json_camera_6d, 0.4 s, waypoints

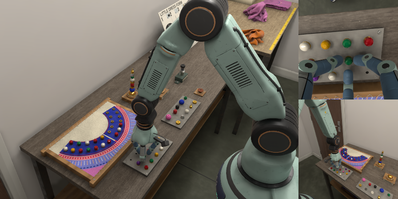R -20 205 1042, -3 78 62, -92 22 -33, 22, tips 0 -19 146, 16 9 147, -16 9 147. Base. Camera 1646, 5 -78 -62
{"arm": {"position": [-0.020, 0.205, 1.042], "rotation": [0.393, 0.582, -0.712, -0.919, 0.221, -0.326], "gripper": 0.022, "thumb": [0.000, -0.019, 0.146], "index": [0.016, 0.009, 0.147], "middle": [-0.016, 0.009, 0.147]}, "base": [0.000, 0.000, 0.000]}

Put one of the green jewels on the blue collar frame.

{"arm": {"position": [-0.022, 0.216, 1.051], "rotation": [0.393, 0.583, -0.711, -0.919, 0.219, -0.328], "gripper": 0.022, "thumb": [0.000, -0.018, 0.146], "index": [0.017, 0.009, 0.147], "middle": [-0.017, 0.010, 0.147]}, "base": [0.000, 0.000, 0.000]}
